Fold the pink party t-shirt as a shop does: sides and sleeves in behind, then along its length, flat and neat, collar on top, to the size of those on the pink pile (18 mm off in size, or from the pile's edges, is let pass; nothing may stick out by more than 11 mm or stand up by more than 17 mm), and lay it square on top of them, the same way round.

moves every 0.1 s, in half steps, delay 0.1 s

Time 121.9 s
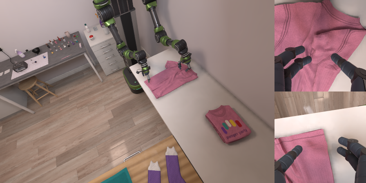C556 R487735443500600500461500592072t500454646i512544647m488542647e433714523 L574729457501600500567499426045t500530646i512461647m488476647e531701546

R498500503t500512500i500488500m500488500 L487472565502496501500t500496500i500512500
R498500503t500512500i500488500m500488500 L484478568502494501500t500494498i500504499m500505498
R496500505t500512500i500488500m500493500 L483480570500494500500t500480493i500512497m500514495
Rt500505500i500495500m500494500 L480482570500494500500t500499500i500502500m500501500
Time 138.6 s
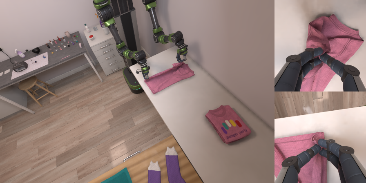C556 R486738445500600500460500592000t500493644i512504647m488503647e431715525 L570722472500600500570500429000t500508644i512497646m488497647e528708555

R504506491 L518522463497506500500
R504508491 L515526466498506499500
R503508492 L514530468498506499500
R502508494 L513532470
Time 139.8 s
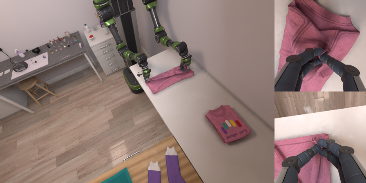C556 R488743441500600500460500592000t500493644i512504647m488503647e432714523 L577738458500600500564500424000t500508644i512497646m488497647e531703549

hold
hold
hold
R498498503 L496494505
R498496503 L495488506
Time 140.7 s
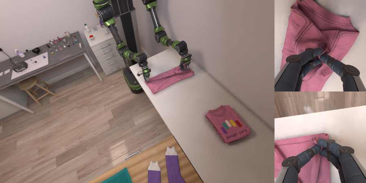C556 R488742441500600500460500592000t500493644i512504647m488503647e432715523 L576736459500600499564499423000t500508644i512497646m488497647e531704549

R496488509501502498500 L485466524
R496490509 L485468526
R496490512 L484470528
R495492514 L486472529
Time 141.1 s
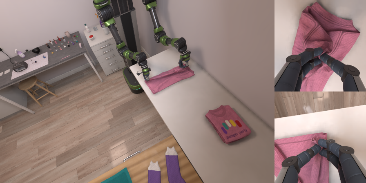C556 R487740443500600500461500592000t500493644i512504647m488503647e432715524 L574730463500600500564500423000t500508644i512497646m488497647e530705551

R495492514 L484472531
R496494512 L483474532
R496496512 L483476532
R495496514 L482478534
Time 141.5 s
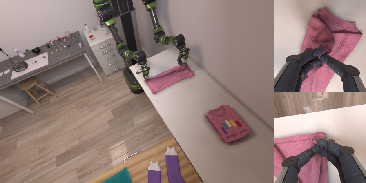C556 R487739445500600500461500592000t500493644i512504647m488503647e431715525 L571726468500600500564500423000t500508644i512497646m488497647e529707553

R495496516 L482480534
R495496516 L481482536
R495498516 L480488537
R494498515 L481492538
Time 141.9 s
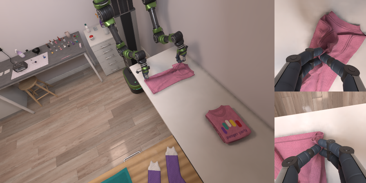C556 R486739447500600500461500592000t500493644i512504647m488503647e430716527 L569723473500600500564500423000t500508644i512497646m488497647e528709556

R494500515 L481496538
R494502515 L481498538
R494504515 L481500536
R494506515 L483502532
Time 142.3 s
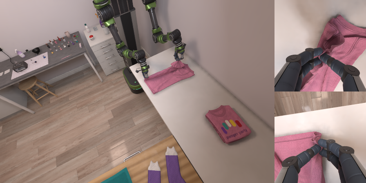C556 R485739450500600500461500592000t500493644i512504647m488503647e429717528 L565722480500600500564500423000t500508644i512497646m488497647e526712561

R493504512 L487502528
R496504509 L490502520
L493500512
hold
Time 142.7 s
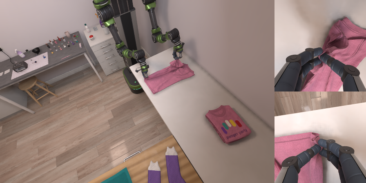C556 R484740451500600500461500592000t500493644i512504647m488503647e428718530 L563723484500600500564500423000t500508644i512497646m488497647e524714564

hold
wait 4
R498498503 L497498508
R496498505 L495500514500498500500
R495500506 L490500523500496500500
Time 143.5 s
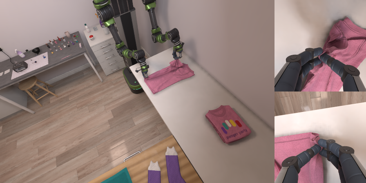C556 R484740452500600500461500592000t500493644i512504647m488503647e428718530 L563723485500600500564500423000t500508644i512497646m488497647e524714565

R495500506 L487500530500494500500
R494500508 L485500536500494500500
R494500508 L482504541500492500500
R493502510 L482506541500492500500
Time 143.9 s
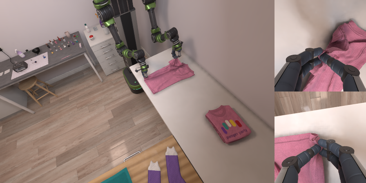C556 R484740453500600500461500592000t500493644i512504647m488503647e427718531 L561723489500600500566500425000t500508644i512497646m488497647e522716568

R494502508 L481506543500492500500
R494502508 L483506542500492500500
R494502508 L483508542500492500500
R493502510 L483512542501490498500
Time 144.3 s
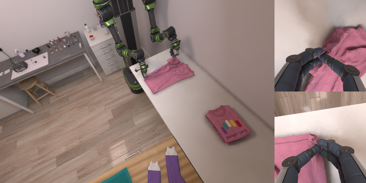C556 R483741454500600500461500592000t500493644i512504647m488503647e426719532 L558724497500600500570500428000t500508644i512497646m488497647e519719574

R493504510 L484516541501490498500
R494504508 L484520541500490500500
R494504508 L484522538500490500500
R495504506 L485524536500490500500
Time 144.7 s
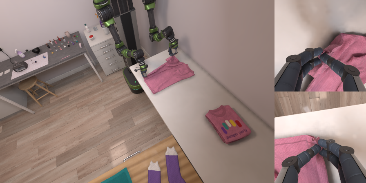C556 R482741455500600500461500592000t500493644i512504647m488503647e425719534 L556726503500600500573500432000t500508644i512497646m488497647e516721581

R494504508 L486526535500490500500
R495504506 L489526532500490500500
R495504506 L491524528500492500500
R496504505 L492520524500494500500
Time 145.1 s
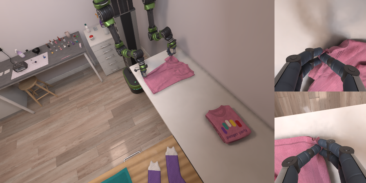C556 R481742456500600500461500592000t500493644i512504647m488503647e425720535 L553731509500600500578500437000t500508644i512497646m488497647e513722588

L492514517500496500500
R498502503 L494508511
L498504503500498500500
L499500502
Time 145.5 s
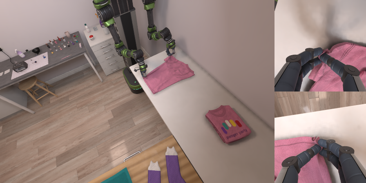C556 R481743457500600500461500592000t500493644i512504647m488503647e424720535 L552734512500600500579500439000t500508644i512497646m488497647e512723593

hold
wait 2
R500496500 L502496497
R501496498499498502500 L504492491500502500500
R502494497 L508488483500504500500
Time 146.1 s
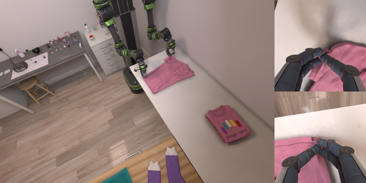C556 R481743457500600500461500592000t500493644i512504647m488503647e424720536 L552735512500600500580500440000t500508644i512497646m488497647e512723592

R502494497 L510484477500506500500
R504492495 L512482471500508500500
R504492495 L514480465500508500500
R505492494 L513480462498508499500
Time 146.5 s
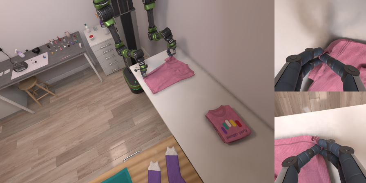C556 R481742456500600500460500592000t500493644i512504647m488503647e425720535 L554733509500600500578500438000t500508644i512497646m488497647e514722588

R504494491 L514482461498508499500
R504494491 L514484461500508500500
R504494491 L517486460500508500500
R506496492 L517488460500508500500
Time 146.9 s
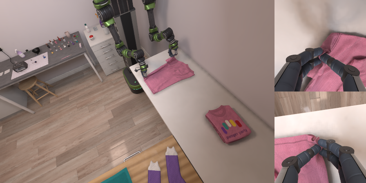C556 R482741454500600500460500592000t500493644i512504647m488503647e426719533 L556729502500600500575500434000t500508644i512497646m488497647e517721581

R506496492 L517490460498508499500
R506496492 L516490459498508499500
R504496491 L516490459498510499500
R506496489 L516492459500510500500
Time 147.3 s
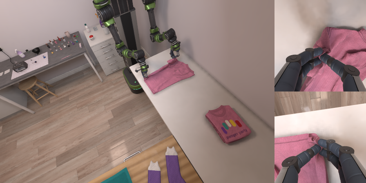C556 R484741453500600500460500592000t500493644i512504647m488503647e427718531 L560728494500600500571500430000t500508644i512497646m488497647e520719574

R506498489 L517494460500508500500
R506498489 L517496460500506500500
R504498491 L517498460498506499500
R504498491 L516502459
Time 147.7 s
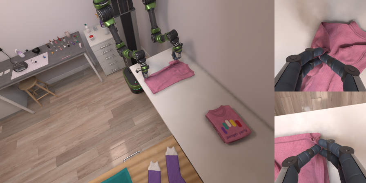C556 R485741451500600500460500592000t500493644i512504647m488503647e429718530 L563727487500600500568500426000t500508644i512497646m488497647e522716568

R506500492 L517506460500504500500
R507500490 L517510460500504500500
R506502489 L516512462
R504502491 L516514462
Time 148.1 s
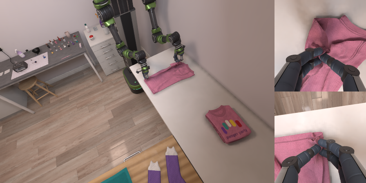C556 R486741449500600500460500592000t500493644i512504647m488503647e430717528 L566728480500600500566500425000t500508644i512497646m488497647e525713563

R503504492 L515516464498502499500
R503504492 L514520465
R503504492 L514524468
R503504492 L513526472
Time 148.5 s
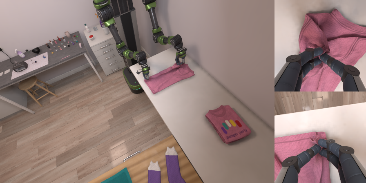C556 R487742447500600500460500592000t500493644i512504647m488503647e430716527 L568731473500600500565500424000t500508644i512497646m488497647e526711559

R502504494 L511526476
L508522483
R501502498 L504516488
L502508494
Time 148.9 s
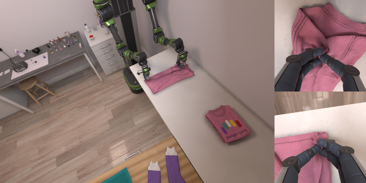C556 R487742446500600500460500592000t500493644i512504647m488503647e431716526 L571736468500600500565500424000t500508644i512497646m488497647e527710557

hold
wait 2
L497498500
L495500496
L492500491
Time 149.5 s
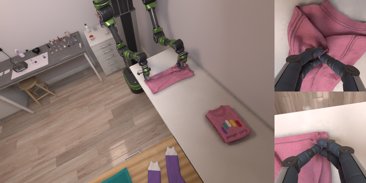C556 R488743445500600500460500592000t500493644i512504647m488503647e431716526 L571737467501600500565500424000t500508644i512497646m488497647e527709556

L490502487499502502500
L489502484
L490504483
L493506482
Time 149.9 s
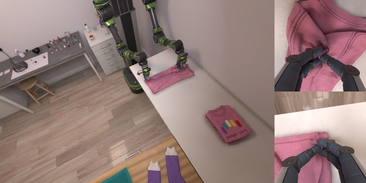C556 R488743445500600500460500592000t500493644i512504647m488503647e431716526 L570738465500600500564500423000t500508644i512497646m488497647e527709555

L495506484500500500500
L495504486
L496502492
L498500496
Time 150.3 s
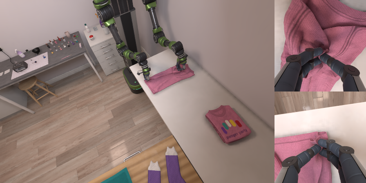C556 R488743445500600500460500592000t500493644i512504647m488503647e431716526 L569739462500600500564500423000t500508644i512497646m488497647e527707553

hold
L499500502
hold
hold
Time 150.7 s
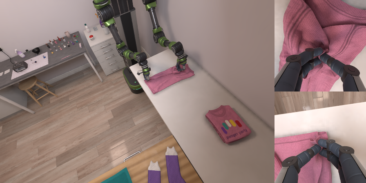C556 R488743445500600500460500592000t500493644i512504647m488503647e431716526 L569739461500600500564500423000t500508644i512497646m488497647e527707553

hold
L500498500
L501498498
L504500495
L505500494
L506502492
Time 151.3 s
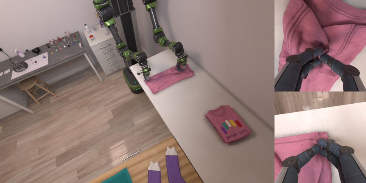C556 R488743445500600500460500592000t500493644i512504647m488503647e431716526 L569739461500600500564500423000t500508644i512497646m488497647e527707552

L507500490
L507502490
L506500492500498500500
L505500494
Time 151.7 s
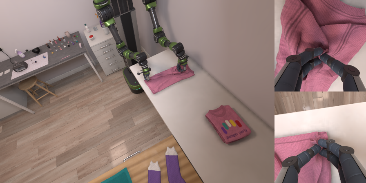C556 R488743445500600500460500592000t500493644i512504647m488503647e431716526 L570740459500600500564500423000t500508644i512497646m488497647e528706551

hold
L501498498
hold
hold
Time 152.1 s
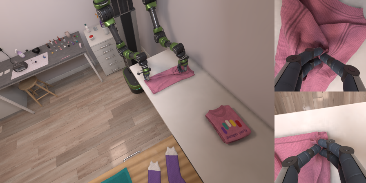C556 R488743445500600500460500592000t500493644i512504647m488503647e431716526 L571740458500600500565500424000t500508644i512497646m488497647e529705550

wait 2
Lt500503498
Lt500526504
Lt500536506
Lt500536503
Lt500534498
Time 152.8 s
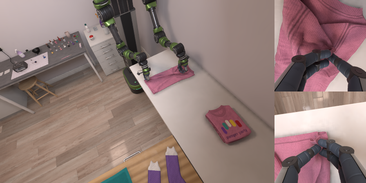C556 R488743445500600500460500592000t500493644i512504647m488503647e431716526 L571740458500600500565500424000t500530648i512516635m488518635e529705550

Lt500524496
hold
hold
hold
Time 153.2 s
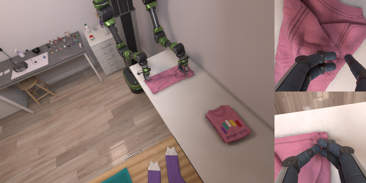C556 R488743445500600500460500592000t500493644i512504647m488503647e431716526 L571740458500600500565500424024t500563646i512521631m488524630e529705550

hold
Rt500498498
Rt500478503
Rt500464506
Rt500464503
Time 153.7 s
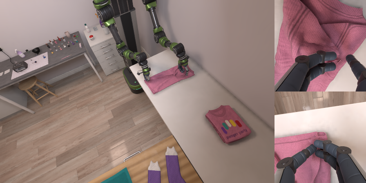C556 R488743445500600500460500592000t500478647i512489639m488489639e431716526 L571740458500600500565500424025t500565646i512521631m488524630e529705550

Rt500465499
Rt500474496
hold
hold
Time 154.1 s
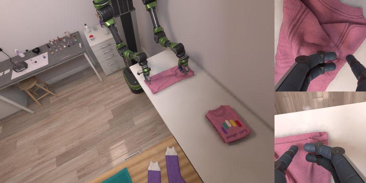C556 R488743445500600500460500592019t500442648i512478631m488478631e431716526 L571740458500600500565500424025t500565646i512521631m488524630e529705550

hold
hold
R497492500t500523500i500537515m500537515 L499490502t500477500i500463515m500464515
R498486499t500514500i500564517m500572516 L500482503t500485500i500435516m500430517
R498476496t500502499i500571513m500570513 L502468504t500498499i500428512m500423513
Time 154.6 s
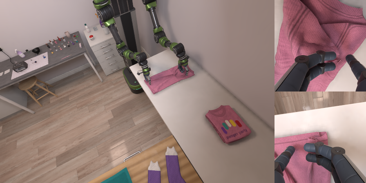C556 R488743445500600500460500592027t500439646i512483634m488483634e431716526 L571740458500600500565500424027t500561646i512516634m488519634e529705550

R498472493t500483499i500556504m500554504 L504458508501502498500t500517499i500443503m500438503
R496468492t500479500i500541499m500542498 L506450512t500521500i500460499m500460499
R496468489m500527498 L511446516i500478499m500479499
R497470488t500490500i500516498 L514446521t500510500i500486499m500487499
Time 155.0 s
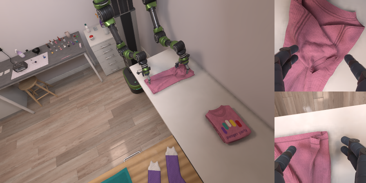C556 R487739444500600500460500592097t500439646i512552649m488552649e432715524 L572735459500600500564500423100t500562646i512446648m488444648e530704549

R497474488t500495499 L518446526i500493499
R494478488 L522450531
R494480488 L525454534
R494484488 L526462535
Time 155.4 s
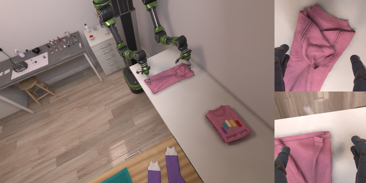C556 R487734442500600500460500592126t500425646i512573647m488574647e433714522 L574726462500600500564500423126t500575646i512426647m488426647e531703549

R496488489 L525468534
R496492492 L521476528
L514482521
R498496499 L509488514
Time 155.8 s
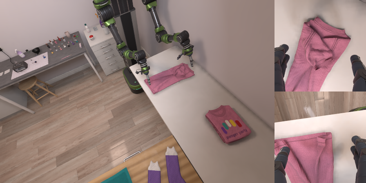C556 R486732440500600500460500592126t500425645i512574647m488574647e434713520 L579719468500600500564500423126t500575646i512426647m488426647e534703550

hold
hold
hold
hold
R497498508 L490500497t500491500i500509500m500509500
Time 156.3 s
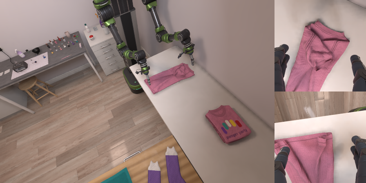C556 R486732439500600500460500592126t500425645i512574647m488574647e434712520 L581718470500600500564500423126t500575646i512426647m488426647e535704551

R494500515 L479502492498502499500t500488500i500512500m500512500
R489500524 L466506485498504499500i500511499
R486502532 L458510479500506500500t500497500i500499500m500498500
R486502539 L449514475500506500500t500491501i500507501m500507501
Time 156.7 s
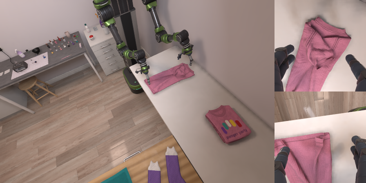C556 R485732442500600500460500592126t500425645i512574647m488574647e433713521 L577719468501600500563499422109t500564646i512438647m488437647e533704550

R485504544500502500500 L444518471500506500500t500498500i500503500m500503500
R484506545 L441520469500508500500t500498499i500503499m500502499
R484506545 L441522469499508502500i500498499m500498499
R485508544501500498500 L440526470499508502500t500486501i500510501m500509501
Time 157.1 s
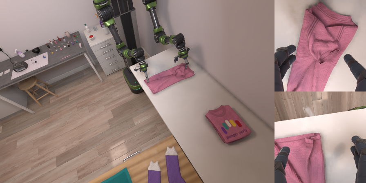C556 R483733449500600500461500592126t500425645i512574647m488574647e430716526 L568722462501600500560500420104t500561646i512440647m488439647e529704549

R485510544 L442528471500508500500t500500499i500501500m500502500
R486510542 L443528470498508499500t500493501i500506501m500505501
R486512542 L444530471498508499500t500507499i500496499m500497499
R486514539 L446532472500508500500
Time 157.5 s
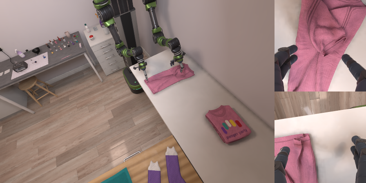C556 R480734455500600500461500592126t500425645i512574647m488574647e426719532 L559726458500600500556500417095t500556646i512444647m488443648e525705548

R486516539 L445534474500508500500
R486520535 L451540476499508502500
R490524530 L456546479499508502500
R494530521 L471552486i500499500
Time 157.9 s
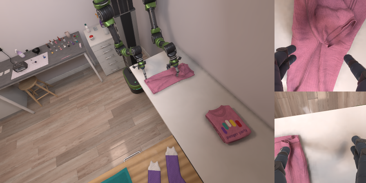C556 R478737462500600500461500592126t500425645i512574647m488574647e423721538 L550733453500600500552500415102t500560646i512441646m488441647e521705547

R498530513 L479552492
R500528507 L490546497
R499522504 L496534499
L499518502
